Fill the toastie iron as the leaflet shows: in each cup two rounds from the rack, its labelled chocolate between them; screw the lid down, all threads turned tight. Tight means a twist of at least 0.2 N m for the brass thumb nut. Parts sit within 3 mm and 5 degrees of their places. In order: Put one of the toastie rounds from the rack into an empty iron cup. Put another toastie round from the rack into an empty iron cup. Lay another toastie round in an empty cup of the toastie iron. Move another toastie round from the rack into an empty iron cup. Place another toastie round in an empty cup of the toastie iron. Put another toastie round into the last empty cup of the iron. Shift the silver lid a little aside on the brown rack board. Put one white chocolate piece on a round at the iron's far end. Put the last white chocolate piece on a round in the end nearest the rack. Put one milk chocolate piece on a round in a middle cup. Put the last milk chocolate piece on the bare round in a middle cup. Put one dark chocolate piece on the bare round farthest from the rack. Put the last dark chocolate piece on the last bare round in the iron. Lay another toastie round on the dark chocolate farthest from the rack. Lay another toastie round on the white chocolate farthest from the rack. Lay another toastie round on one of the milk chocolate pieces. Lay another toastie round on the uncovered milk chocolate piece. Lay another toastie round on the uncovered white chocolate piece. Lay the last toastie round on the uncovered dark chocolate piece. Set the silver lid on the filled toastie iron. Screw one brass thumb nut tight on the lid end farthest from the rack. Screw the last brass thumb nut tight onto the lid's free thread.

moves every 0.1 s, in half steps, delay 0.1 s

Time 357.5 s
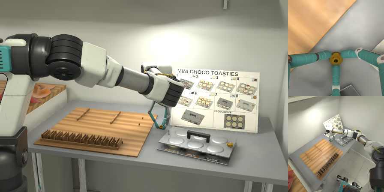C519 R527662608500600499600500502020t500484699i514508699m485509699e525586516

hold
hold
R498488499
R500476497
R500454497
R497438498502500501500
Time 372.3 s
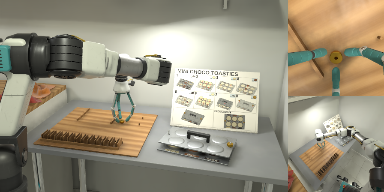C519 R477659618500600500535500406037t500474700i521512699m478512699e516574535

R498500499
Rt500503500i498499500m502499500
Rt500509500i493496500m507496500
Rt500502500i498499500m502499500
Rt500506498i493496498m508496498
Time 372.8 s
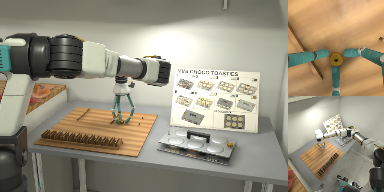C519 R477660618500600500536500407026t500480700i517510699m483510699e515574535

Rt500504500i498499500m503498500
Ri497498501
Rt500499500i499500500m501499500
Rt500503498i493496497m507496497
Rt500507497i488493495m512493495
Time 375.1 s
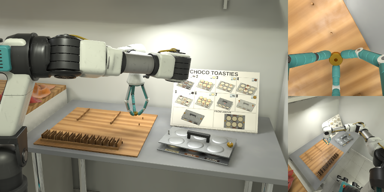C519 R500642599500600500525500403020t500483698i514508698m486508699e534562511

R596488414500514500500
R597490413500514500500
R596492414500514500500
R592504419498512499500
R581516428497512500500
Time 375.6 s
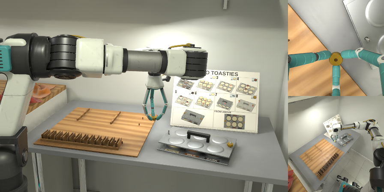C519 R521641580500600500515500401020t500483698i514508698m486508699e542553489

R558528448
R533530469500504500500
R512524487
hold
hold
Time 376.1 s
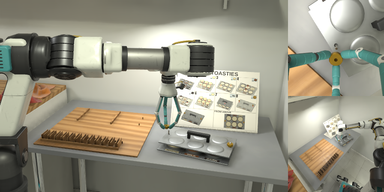C519 R531647572500600500511500401020t500483698i514508698m486508699e543550483

hold
R497496498
hold
R500498500
R505498504
R508500506
R508500506
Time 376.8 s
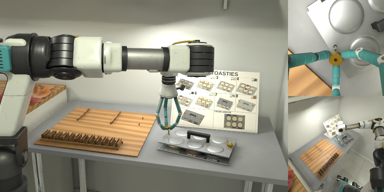C519 R532647572500600500511500401020t500483698i514508698m486508699e543551484

R508500506
R506500505
R503500502
R500502500
hold
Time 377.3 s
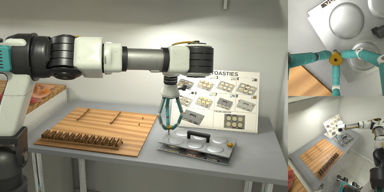C519 R533648574500600500511500401020t500483698i514508698m486508699e543551485

R498502499
hold
R498502499
R497502498
R497504498
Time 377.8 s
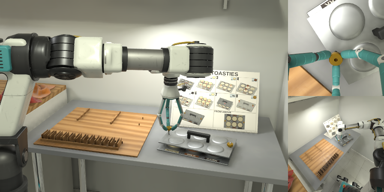C519 R534649574500600500511500401020t500483698i514508698m486508699e543552485

R497506498
R497508498
R500510497
R500510497
R498508499
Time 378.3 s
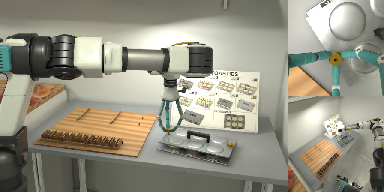C519 R533651574500600500511500401020t500483698i514508698m486508699e543552486

R497508498
hold
hold
hold
R498498499501546498500
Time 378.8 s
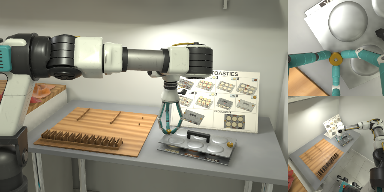C519 R534653574500600500511500401020t500483698i515508698m486508699e543553486

R498498499501592498500
R498498499500624500500t500507498i487495495m511492496
R498498499502632501500
R498498499500634500500
R498498499500636500500
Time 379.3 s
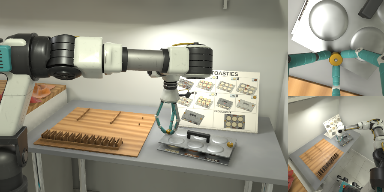C519 R534653574500600500451500413020t500483698i515508698m486508699e543553486

R498498499500636500500
R498498499500636500500
R498498499500636500500
R498498499500636500500
R498498499500636500500
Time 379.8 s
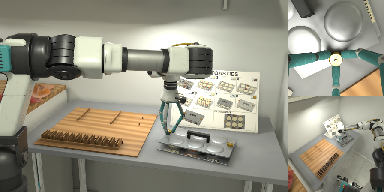C519 R533653574500600500400500496020t500483698i514508698m486508699e543553486

R498498499500634500500
R498498499500634500500
R498498499500636500500
R500498497500636500500
R500498497500636500500
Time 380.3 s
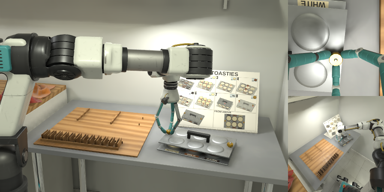C519 R534653574500600500453500588020t500483698i514508698m486508699e543553486

R500498497500636500500
R500498497500636500500
R500498497500636500500
R498498496500636500500
R498498496500634500500
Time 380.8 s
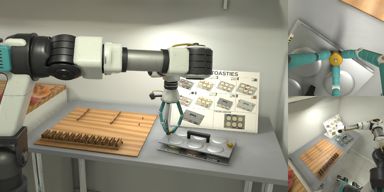C519 R534653574500600500550500586020t500483698i514508698m486508699e543553486

R497498498500634500500
R497498498500636500500
R497498498500636500500
R497498498500636500500
R497498498500636500500
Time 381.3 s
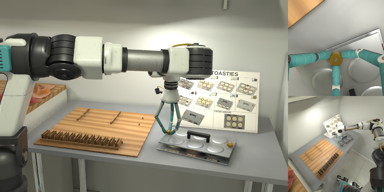C519 R534653574500600500600500503020t500483698i514508698m486508699e543553486

R497498498500636500500
R497498498501628498500t500505499i490496497m509495497
R497498498501590498500t500502500i497499499m503498499
Rt500499500i501500500m499500500
R498498499500516500500t500499500i501501500m499500500
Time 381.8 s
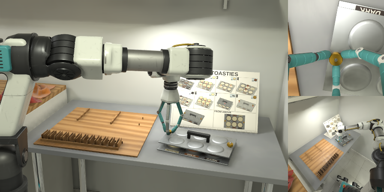C519 R534653574500600500566500425021t500482699i515508698m486509699e543553485

Rt500498500i501501500m498501500
R498498499
hold
Rt500499500i501501500m498501500
R497496498500492500500t500498500i502502500m497501500
R497496498500454500500t500498501i502502501m497501501
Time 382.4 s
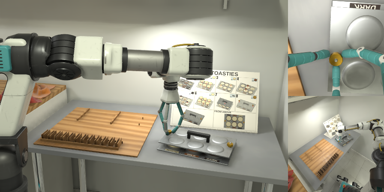C519 R534653574500600500563500423026t500480699i517509698m483510699e543553485

R498498499500410500500t500498501e500498503
R498498499500380500500i501501501
R498498499500368500500
R498498496500366500500
R500498497500364500500
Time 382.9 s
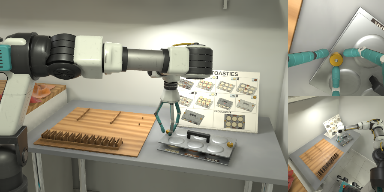C519 R533653574500600500597500474032t500478700i519512699m480511700e543553486

R498496499502364501500
R498496499500364500500
R498498499500364500500
R498498499500364500500
R498498499500364500500
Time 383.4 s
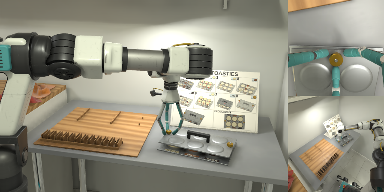C519 R534653574500600500565500576032t500478700i520512700m480511700e543553486

R497498498500364500500
R497498498500364500500
R497498498500364500500
R498496499500364500500
R498496499500364500500
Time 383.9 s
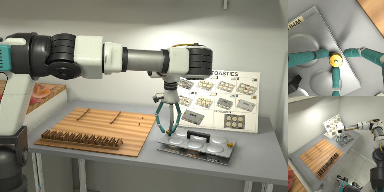C519 R533654574500600499469500595032t500478700i520512700m480511700e543554486

R498498499500364500500
R497498498500364500500
R497498498500364500500
R497496498500364500500e502498501
R500498497500364500500
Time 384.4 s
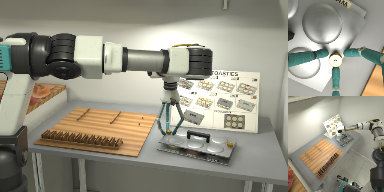C519 R533654574500600499403500523032t500478700i520512700m480511700e543554486

R498496499502364501500
R500498497500364500500
R500498497500364500500
R500498497501364498500
R497498498500364500500t500503500i498498500m503499500
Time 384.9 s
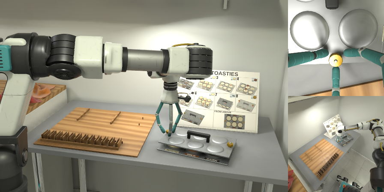C519 R534654574500600500423500437032t500478700i520512700m480511700e543553486

R497496498500364500500t500505500i496497500m505497500
R497496498500372500500t500505500i496497500
R498496499502410501500t500505500i496498500m505497500
R498498499502452501500t500502500i499499500m502499500
Rt500505498i493496497m507497497
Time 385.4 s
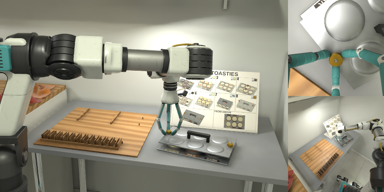C519 R533654574500600500506500400023t500482700i516510700m484509700e543553486

Rt500509496i488492495m512494495
Rt500511496i486491494m515493494
R498496496501508498500
R500496497501546498500
R498496499500590500500
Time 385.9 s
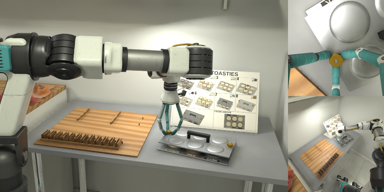C519 R533654574500600501510501401020t500484699i515508699m486508699e543553485

R498496499500620500500i486493495
R500496500500632500500
R501496498500636500500
R501496498500636500500
R501496498500636500500
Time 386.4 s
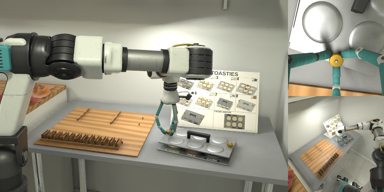C519 R534654574500600500429500430020t500484699i515508699m486509699e543554486

R500496497498636499500m513491495
R500496497500636500500
R500496497500636500500
R500496497500636500500
R500496497500638500500
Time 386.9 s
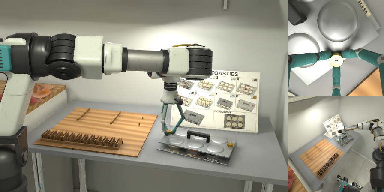C519 R534654574500600500401500514020t500484699i515509699m486509699e543554486

R500496497500638500500
R500496497500636500500
R500496497500636500500
R500496497500636500500
R498496496500636500500t500509497i485494495
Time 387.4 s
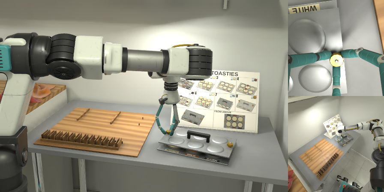C519 R534654574500600500470500596020t500484699i516508699m487509699e543554486

R498496496500636500500
R498496496500636500500
R498496496500636500500
R498496496500636500500
R498496496500638500500
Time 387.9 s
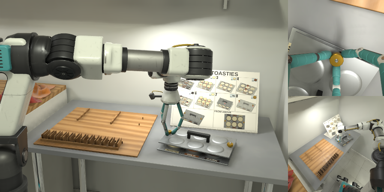C519 R534654574499600500566500575020t500484699i516509699m487509699e543554485

R498496496500638500500
R498496496500636500500
R497496498500636500500
R497496498500636500500
R498496499500636500500
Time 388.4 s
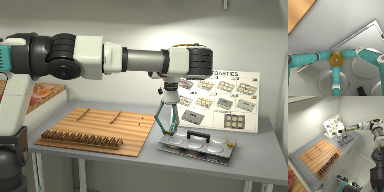C519 R534654574499600500600501493020t500483699i516508699m487508699e543554485

R498496499500630500500t500507498i488496496m509494497
R498496499500592500500t500503499i496499499m503498499
Rt500499500i501500500m500501500
R498496499500516500500t500499500i502501500m499501500
Rt500499500i502501500m499501500
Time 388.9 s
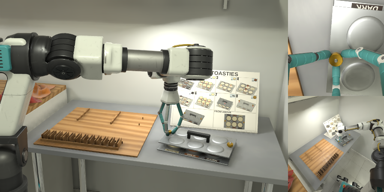C519 R534654574500600500564501423023t500482699i517508699m486509699e543554485

Rt500498500i502502500m498501500
R497496498t500497500m497501500
Rm498501500
Ri501501500m497501500
hold
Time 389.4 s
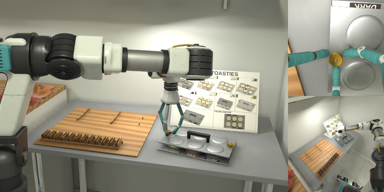C519 R533654574500600500563501422030t500478699i519510699m482511699e543554485

R498496499500492500500t500499500
R498496499500454500500
R498496499500412500500
R500498497501380498500
R500498497501368498500
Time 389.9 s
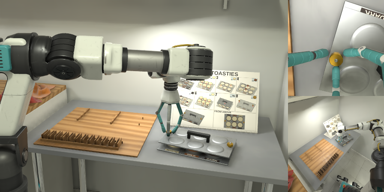C519 R534654574499600500585501447032t500477699i520511699m481511699e543554485

R500496497500364500500
R497496498500364500500
R497496498500364500500
R497498498500364500500
R498496499500364500500e501498506
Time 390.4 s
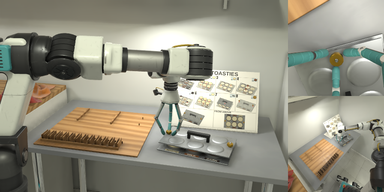C519 R534654574500600500590500544032t500477699i520511699m481511699e543554485

R498496499500364500500
R500496500500364500500
R500498497500364500500
R497498498500364500500
R497496498500364500500
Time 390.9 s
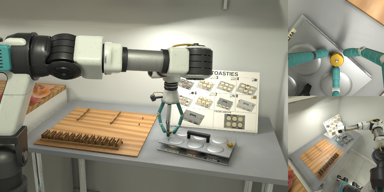C519 R534654574500600500499500600032t500477699i520511699m481511699e543553486

R497496498500364500500
R498496499500364500500
R498496499500364500500
R498496499500364500500
R498496499500364500500
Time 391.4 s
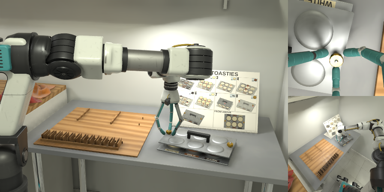C519 R534654574500600499420500560032t500477699i520511699m481511699e543554486

R498496499500364500500
R500498497501364498500
R498498496501364498500
R498496496500364500500
R497496498500364500500
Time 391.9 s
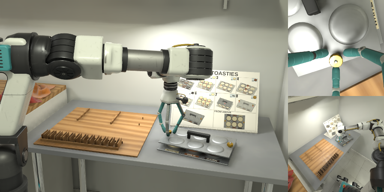C519 R534654574501600500407501463032t500477699i520511699m481511699e543554486

R498496499500364500500
R498496499500364500500t500502500i498499500m502499500
R500496497500364500500t500504500i496498500m504498500
R500496497500372500500t500504500
R498498499500410500500t500504500i496498500m504498500
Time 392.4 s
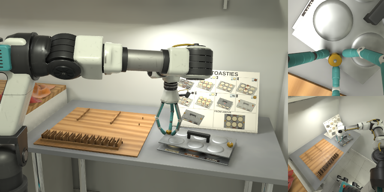C519 R534653574500600500483500401026t500480699i517510699m483510699e543554485

Rt500501500i496498500m500499500
R497498498500484500500i499499499m502499499
Rt500505498i494497498m508496497
Rt500508498i492495497m511494497
Rm509495497
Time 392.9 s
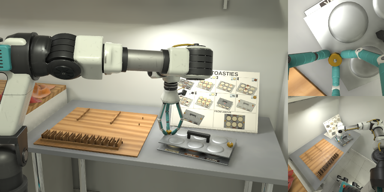C519 R534654574500600500513500401022t500481699i514508699m485509699e543554485

R500496497500508500500t500508498i492495497
R500496497500546500500m509495497
R497496498500588500500i491495497
R497496498500620500500t500508497m509493497
R498496499501632498500t500509497
R498496499501636498500m508492497
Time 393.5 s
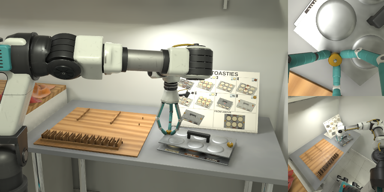C519 R534654574500600500471500404021t500482699i514507699m486510699e543554485

R498496499500636500500t500508498
R498496499500636500500i490495497m509491496
R498498499500636500500
R498496499500636500500m510490496
R498496499500636500500t500509497i488493496m511489495
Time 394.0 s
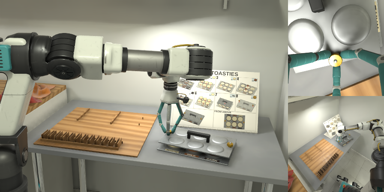C519 R534654574500600500401500484021t500483699i514508699m486510699e543554486

R500498497500636500500t500510497
R501498498500636500500
R501496498500636500500m511488495
R501496498498636499500
R500496497498636499500
